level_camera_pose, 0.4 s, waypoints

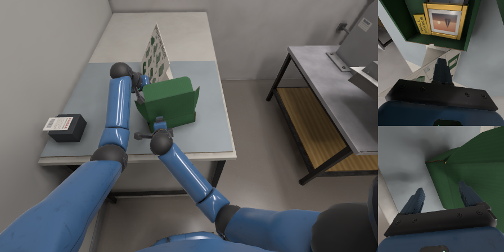R -124 660 475, -15 64 75, -12 -77 63, 85. L -192 596 653, 24 83 50, -96 29 -3, 0. Base. Camera 763, 0 80 60, 100 0 0
R469665369485564575488423563085 L452649413524583550404529497000 B500500500

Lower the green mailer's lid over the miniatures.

L453650413522584550404527496000
